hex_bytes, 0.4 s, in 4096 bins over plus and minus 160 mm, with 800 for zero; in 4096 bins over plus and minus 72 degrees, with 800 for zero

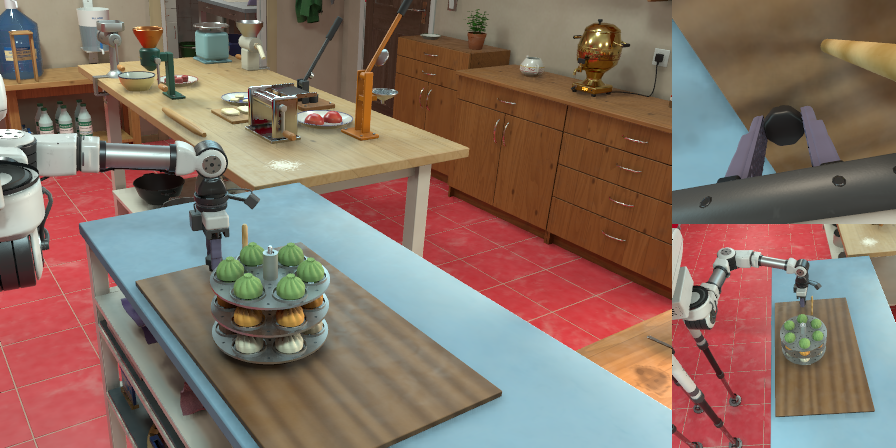R -236 662 1304, 1 100 -1, 36 -1 -93, 34. Base. Camera 706, 1 40 92, 100 -4 0

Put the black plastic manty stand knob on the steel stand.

867A9C4938037FA5ECC62800800800
